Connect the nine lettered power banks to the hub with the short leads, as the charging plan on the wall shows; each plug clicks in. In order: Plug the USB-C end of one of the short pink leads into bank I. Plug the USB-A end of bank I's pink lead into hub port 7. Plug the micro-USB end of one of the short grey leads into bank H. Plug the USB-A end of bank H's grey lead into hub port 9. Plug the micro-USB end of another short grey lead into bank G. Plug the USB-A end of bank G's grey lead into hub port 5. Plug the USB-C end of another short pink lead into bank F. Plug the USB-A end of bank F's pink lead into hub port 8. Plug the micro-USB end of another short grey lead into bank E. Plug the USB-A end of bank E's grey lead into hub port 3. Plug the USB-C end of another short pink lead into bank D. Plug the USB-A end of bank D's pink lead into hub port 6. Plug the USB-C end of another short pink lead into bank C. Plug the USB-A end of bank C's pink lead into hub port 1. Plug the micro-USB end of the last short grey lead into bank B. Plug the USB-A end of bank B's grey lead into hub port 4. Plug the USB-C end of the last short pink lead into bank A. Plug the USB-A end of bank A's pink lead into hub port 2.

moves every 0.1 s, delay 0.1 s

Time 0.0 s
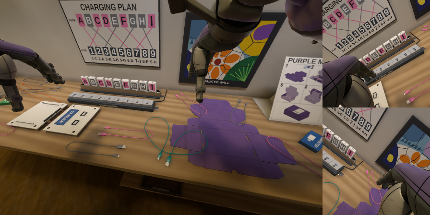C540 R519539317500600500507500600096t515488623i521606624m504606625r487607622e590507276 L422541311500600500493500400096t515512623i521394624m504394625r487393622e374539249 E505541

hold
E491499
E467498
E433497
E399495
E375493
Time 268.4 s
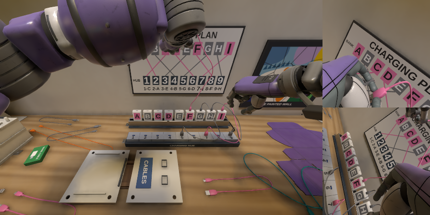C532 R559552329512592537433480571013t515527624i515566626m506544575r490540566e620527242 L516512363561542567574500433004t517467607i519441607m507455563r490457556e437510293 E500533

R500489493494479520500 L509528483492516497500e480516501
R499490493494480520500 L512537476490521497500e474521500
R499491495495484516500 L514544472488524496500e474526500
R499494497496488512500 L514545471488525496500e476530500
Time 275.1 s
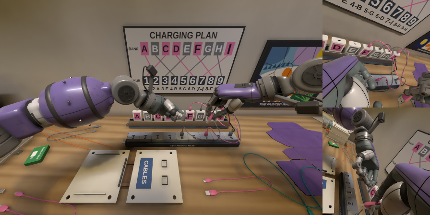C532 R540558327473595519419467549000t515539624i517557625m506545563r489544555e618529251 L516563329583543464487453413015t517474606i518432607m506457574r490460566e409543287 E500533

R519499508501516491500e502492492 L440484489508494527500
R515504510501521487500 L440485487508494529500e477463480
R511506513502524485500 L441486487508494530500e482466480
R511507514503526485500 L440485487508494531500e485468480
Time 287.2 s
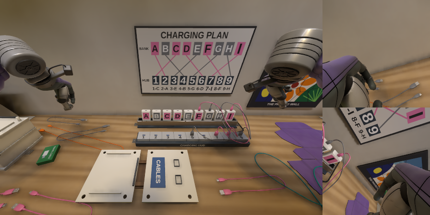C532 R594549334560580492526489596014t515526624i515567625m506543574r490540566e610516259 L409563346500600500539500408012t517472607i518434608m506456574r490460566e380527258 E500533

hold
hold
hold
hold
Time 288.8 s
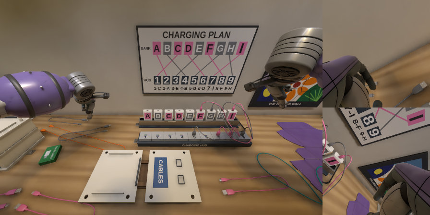C532 R594549334560580492526489596014t515526624i515567625m506543574r490540566e611516259 L409590365476596489539499408012t517472607i518434608m506456574r490460566e399533280 E500533

L500528502498500507500
L500520500499500505500
L500509500
hold
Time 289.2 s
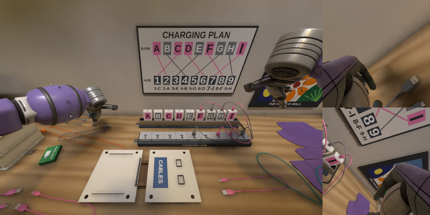C532 R594549334560580492526489596014t515526624i515567625m506543574r490540566e611516259 L409602367466593485540500408012t517472607i518434608m506456574r490460566e404539284 E500533

hold
hold
L504502501
L509505503500501500500
L515508506
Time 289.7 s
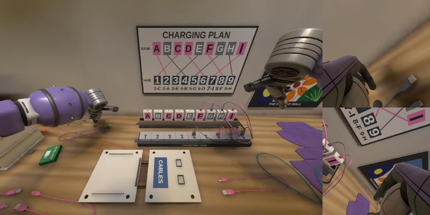C532 R594549334560580492526489596014t515526624i515567625m506543574r490540566e611516259 L409603367465593485539500408012t517472607i518434608m506456574r490460566e405539285 E500533

L519510508500502500500
L521511508500502500500
L519511507500502500500
L513512505e512504506
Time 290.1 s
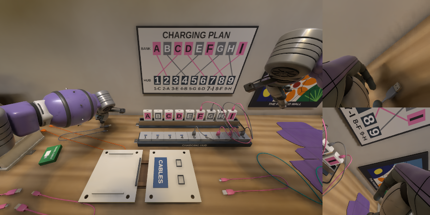C532 R594549334560580492526489596014t515526624i515567625m506543574r490540566e611516259 L416607370465593486537500407012t517472607i518434608m506456574r490460566e410542288 E500533

L507512503500501500500
L502509501
L500506500
L500503500
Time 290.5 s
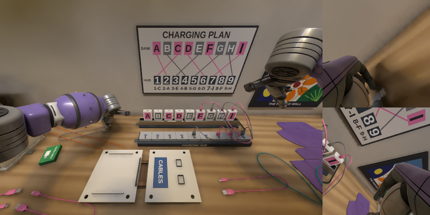C532 R594549334560580492526489596014t515526624i515567625m506543574r490540566e611516259 L420611371465593486536500407012t517472607i518434608m506456574r490460566e414544290 E500533

hold
hold
hold
L498500503t500499499i500502499
L496500506500501500500t500495498i500505498m500500499r500500499
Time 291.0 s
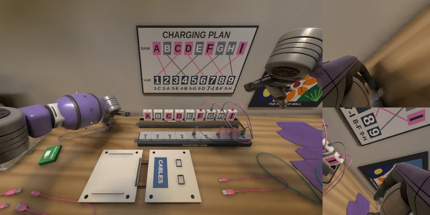C532 R594549334560580492526489596014t515526624i515567625m506543574r490540566e611516259 L420612371465593486536500407012t517472607i518434608m506456574r490460566e414544290 E500533

L496504507t500499499i500501499m501500500r500500501
L498508505t501496499i501504499m500500499r500500499
Lt500500501i500500501m500500501r500500501
Lt500499500i500501501r500500499
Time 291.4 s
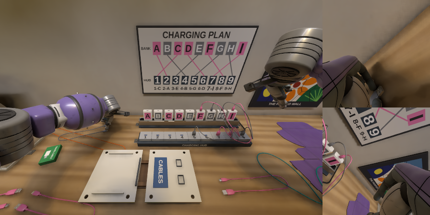C532 R594549334560580492526489596014t515526624i515567625m506543574r490540566e611516259 L419613374465593487535500406008t517470605i518437606m506456573r490460566e416545291 E500533

Lt500496499i500504499m500500498r500500498
Lt501493497i501508497m500500497r500500497
Lt501492497m500500497r500500497
Li501507498m500500497r500500497
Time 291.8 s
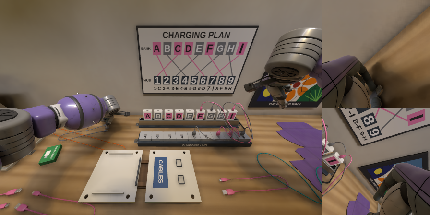C532 R594549334560580492526489596014t515526624i515567625m506543574r490540566e611516259 L419613374465593487535500406004t517467605i518439606m506456572r490460564e416545291 E500533

Li501508498m500500497r500500497
L500504499t501493497m500500497r500500497
Lt501492497m500500497r500499497
Li501508497m500500497r500499497
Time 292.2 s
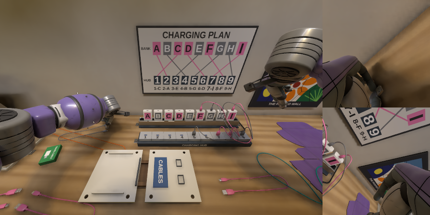C532 R594549334560580492526489596014t515526624i515567625m506543574r490540566e611516259 L419613374465593487535500406004t517467605i518440606m506456568r490460560e416545291 E500533

L500503499
L500499499m500500497r500499498
L500493499
L500484499
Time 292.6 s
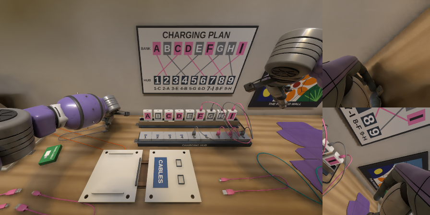C532 R594549334560580492526489596014t515526624i515567625m506543574r490540566e611516259 L419613374465593487535500406004t517467606i518440607m506456565r490458557e416545291 E500533

L499474499t501494497i501506498m500499499r500499499
L497467499t501497498i501503499
L489462496500501500500e485477493
L480463491500503500500
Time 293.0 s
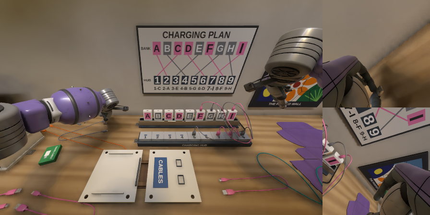C532 R594549334560580492526489596014t515526624i515567625m506543574r490540566e611516259 L418603373465593487535500406004t517467606i518440607m506456563r490457556e413541290 E500533

L472463487500505500500r500500501
L467463485500505500500
L465464482500507500500i500504498
L464467479499510500500i500503499
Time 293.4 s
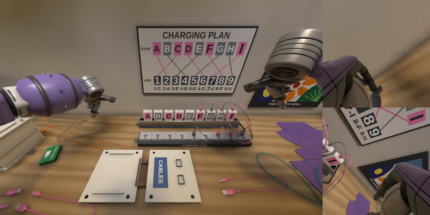C532 R594550334560580492526489596014t515526624i515567625m506543574r490540566e611516259 L408588369464593490529501404004t518467606i519440607m506455563r490457556e401533282 E500533

L463469475499514500500
L464470473499517500500t500496498i501504498
L464471472500519500500r500500499e468494454
L464471471500519499500i501505498e472495454
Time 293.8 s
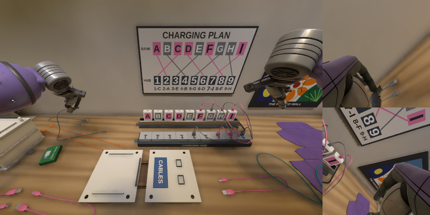C532 R594550334560580492526489596014t515526624i515567625m506543574r490540566e611516259 L393575359462592496511500401004t518467606i518440607m506455563r490457557e387529267 E500533

L465473470499519499500t501494498i501506498
L467474471499519500500t501493497i501506497
L473479467500522500500i501507496
L484487462500525500500t501491496i501508496
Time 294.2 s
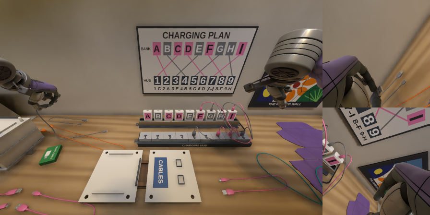C532 R594550334560580492526489596014t515526624i515567625m506543574r490540566e611516259 L379564348463593506483500401004t518467606i519440607m506455563r490457556e377528249 E500533

L493495457499527500500
L501500455499528500500t500490495i501509496
L504503454499530500500
L505505453499531500500
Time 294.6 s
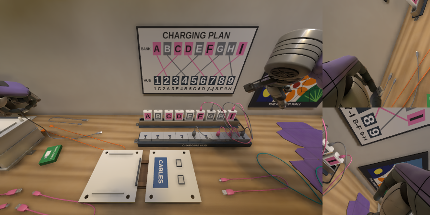C532 R594550334560580492526489596014t515526624i515567625m506543574r490540566e611516259 L376560331467592520449500414004t518467606i518440607m506455563r490457556e372533231 E500533

L506505453499530499500
L508506452499530499500e501513470
L511507452499529500500e502514473
L515509451498529500500e503514475
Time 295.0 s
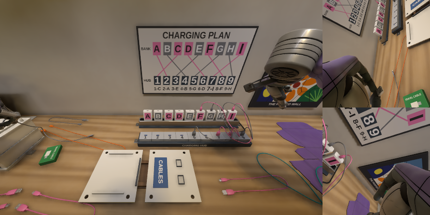C532 R594549334560580492526489596014t515526624i515567625m506543574r490540566e611516259 L379561312478592532418501443004t517467606i518440608m506455563r490457556e371538216 E500533

L518510451498528500500e504512475
L519511451498528500500e505512475
L519512451499528500500e506512476
L519511453498527499500e506511479
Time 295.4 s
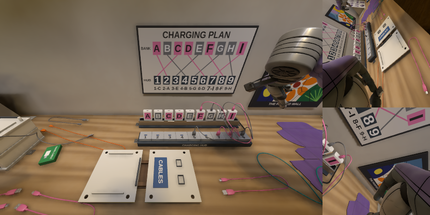C532 R594549334560580492527489596014t515526624i515567625m506543574r490540566e611516259 L386565292492592538402500480004t517467606i518440608m506455563r490457556e373544205 E500533

L517510458498524499500
L513508468498518500500
L508505481498511500500
L504503491t501492496i501508496
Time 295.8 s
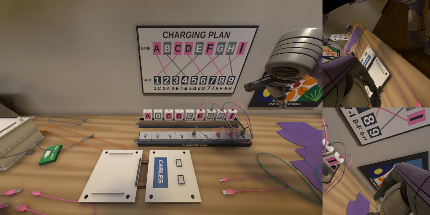C532 R594549334560580492526489596014t515526624i515567625m506543574r490540566e611516259 L393568276504592539401500512004t517467606i518440608m506455563r490457556e375547197 E500533

Lt501495498i501505497
Lt501496498i501504498
hold
hold
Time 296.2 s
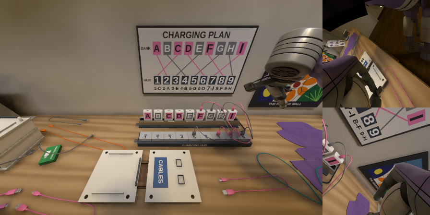C532 R594549334560580492526489596014t515526624i515567625m506543574r490540566e611516259 L394569273506593537401500516004t517467606i518440607m506455563r490457556e376548196 E500533

Lr500500501
hold
hold
hold
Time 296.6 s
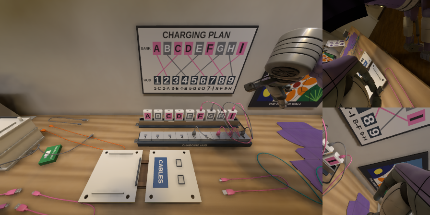C532 R594549334560580492526489596014t515526624i515567625m506543574r490540566e611516259 L394569274506593537401500516004t518467606i518440607m506455563r490457556e375547196 E500533

hold
hold
hold
hold
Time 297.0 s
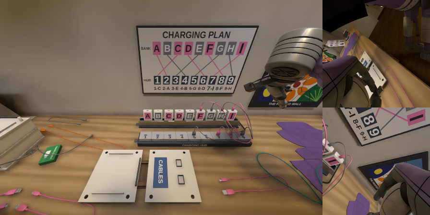C532 R594549334560580492526489596014t515526624i515567625m506543574r490540566e611516259 L394569274506593537401500516004t518467606i518440607m506455563r490457557e375547196 E500533

hold
hold
L506501499500505500500
L513502497500510500500
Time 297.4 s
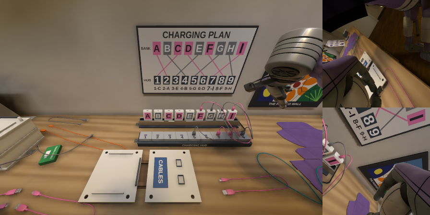C532 R594549334560580492526489596014t515526624i515567625m506543574r490540566e611516259 L394569274506593537401500516004t518467606i518440607m506455563r490457557e375547196 E500533

L523503495500517500500
L531503493500522500500
L536504493500526500500
L537504494500525500500t500495498i501505498e495497520
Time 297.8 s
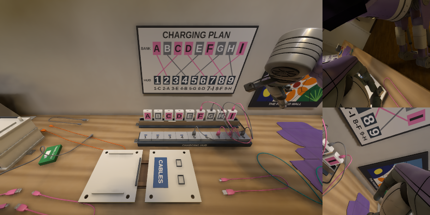C532 R594549334560580492526489596014t515526624i515567625m506543574r490540566e611516259 L403570272514593535407500537004t518467606i518440607m506455563r490457557e374546199 E500533

L538502497500523500500t500496498
L538500500500519500500t500495498i501505497r500500499
L537498503500515499500
L537496506500512499500t500494498
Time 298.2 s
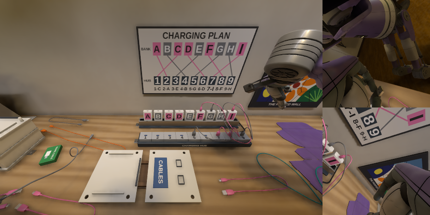C532 R594550334560580492526489596014t515526624i515567625m506543574r490540566e611516259 L419572270524593528424499565004t518467606i519440608m506455563r490457557e372544208 E500533

L538495508500511499500t501493497i501506497
L537496509500511500500t501492496i501507496
L537496508500511500500t501491496i501508496
L538495508500511499500t501492496i501507496
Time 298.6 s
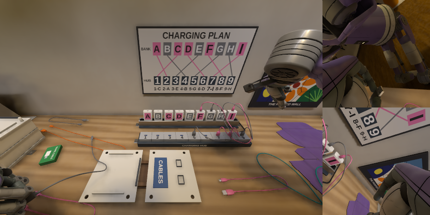C532 R594550334560580492526489596014t515526624i515567625m506543574r490540566e611516259 L435570273528593524436500577004t518467606i519441607m506455563r490457556e371537222 E500533

L538495508500511499500i501508496
L538495508500511499500t501490495i502509495
L537495509501510499500
L537495510501508499500t500492496i501508496e517483541
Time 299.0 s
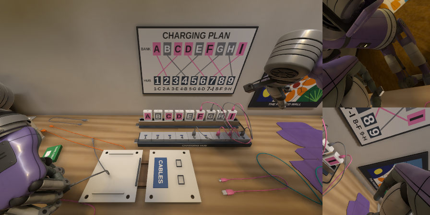C532 R594550334560580492526489596014t515526624i515567625m506543574r490540566e611516259 L450568276532593518449500586004t518467607i518441607m506455563r490457556e374530241 E500533

L536493511500505500500t500493497i501507497e519480538
L535491512500503500500t500492496i501508496
L536489513t500493497i501507497
L535490514t500494497i501506497
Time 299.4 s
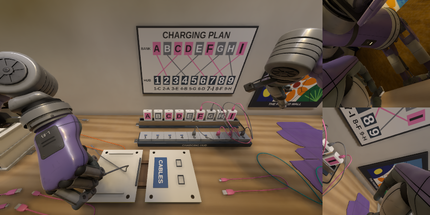C532 R594549334560580492526489596014t515526624i515567625m506543574r490540566e611516259 L466565281533593516457500590004t518467607i519441607m506455563r490457556e382522257 E500533

L534490514i501505497
L532490513t500496498i501504498e523487524
L526492510e520487518
L519494507
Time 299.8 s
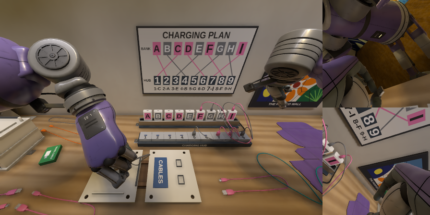C532 R594550334560580492526489596014t515526624i515567625m506543574r490540566e611516259 L480561286533593516457500590004t518467607i518441607m506455563r490457556e392517270 E500533

L509497504
hold
L500500500r500500501
hold
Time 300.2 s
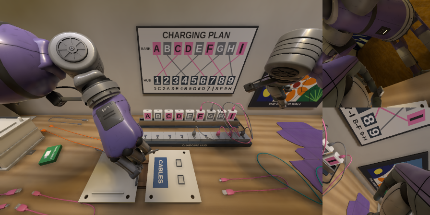C532 R594549334560580492526489596014t515526624i515567625m506543574r490540566e611516259 L485559288533593516457500590004t518467607i519441607m506455563r490457556e396515273 E500533

L500500500
L500496502501499498500
L500487505502498496500
L501473509504497493500e494503495
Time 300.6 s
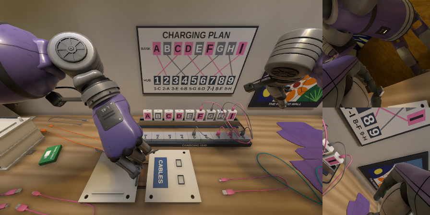C532 R594549334560580492526489596014t515526624i515567625m506543574r490540566e611516259 L485559288534593516457500590004t518467607i519441607m506455563r490457557e395515273 E500533

L502457514506496488500
L503447518508495485500t500495498e493504494
L503441520510494483500e494502494
L504441519510493483500t500494497i501505497r500500499e497504498
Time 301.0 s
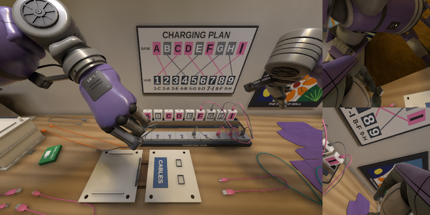C532 R594549334560580492526489596014t515526624i515567625m506543574r490540566e611516259 L486543294546585526452500588004t518467607i519441607m506455563r490457557e393516270 E500533

L505440520510493483500t500493497i501506497
L508444522510493484500t500492496i501507496
L516449525512493484500t501491496i501508496
L524455528513492483500t501490495i501509495e513498513
